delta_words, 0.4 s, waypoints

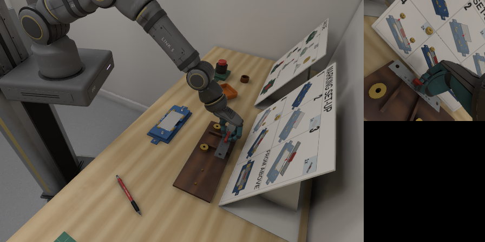R 164 484 477, 1 100 0, 89 -1 -45, 4, tips 13 29 104, 17 46 105, 3 47 105. Camera 539, 3 67 74, 100 -4 0

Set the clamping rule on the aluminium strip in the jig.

R up 20 cw 1 close 4t501508498i500494498m500498499
